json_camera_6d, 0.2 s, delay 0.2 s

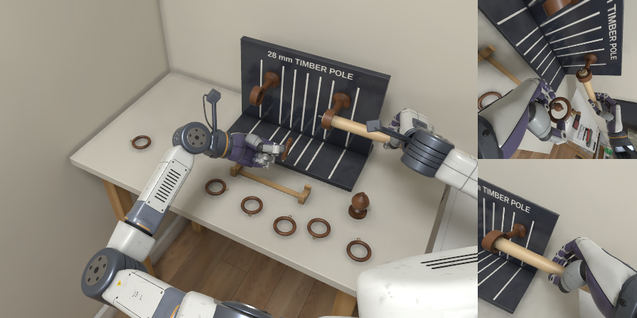R 351 -49 997, -10 29 95, 42 -85 31, 21, tips 15 28 124, 21 65 125, 4 65 125, -12 64 121, -27 64 109. L 111 -21 986, 96 18 -22, -23 0 -97, 31, tips 14 -15 110, 17 -78 109, 6 -45 63, -11 -43 56, -22 -42 51. Base. Camera 866, -2 -70 -71
{"right": {"position": [0.351, -0.049, 0.997], "rotation": [-0.901, -0.433, 0.038, 0.423, -0.852, 0.309], "gripper": 0.021, "thumb": [0.015, 0.028, 0.124], "index": [0.021, 0.065, 0.125], "middle": [0.004, 0.065, 0.125], "ring": [-0.012, 0.064, 0.121], "little": [-0.027, 0.064, 0.109]}, "left": {"position": [0.111, -0.021, 0.986], "rotation": [0.176, -0.984, -0.037, -0.227, -0.004, -0.974], "gripper": 0.031, "thumb": [0.014, -0.015, 0.110], "index": [0.017, -0.078, 0.109], "middle": [0.006, -0.045, 0.063], "ring": [-0.011, -0.043, 0.056], "little": [-0.022, -0.042, 0.051]}, "base": [0.000, 0.000, 0.000]}

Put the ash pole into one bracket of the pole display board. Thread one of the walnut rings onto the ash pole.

{"right": {"position": [0.351, -0.049, 0.996], "rotation": [-0.900, -0.434, 0.038, 0.424, -0.852, 0.308], "gripper": 0.007, "thumb": [0.016, 0.060, 0.111], "index": [0.020, 0.049, 0.119], "middle": [0.005, 0.055, 0.121], "ring": [-0.012, 0.059, 0.120], "little": [-0.026, 0.062, 0.109]}, "left": {"position": [0.168, -0.087, 1.048], "rotation": [0.171, -0.985, -0.033, -0.232, -0.007, -0.973], "gripper": 0.016, "thumb": [0.016, -0.026, 0.107], "index": [0.018, -0.068, 0.106], "middle": [0.006, -0.045, 0.063], "ring": [-0.011, -0.044, 0.056], "little": [-0.022, -0.042, 0.052]}, "base": [0.000, 0.000, 0.000]}
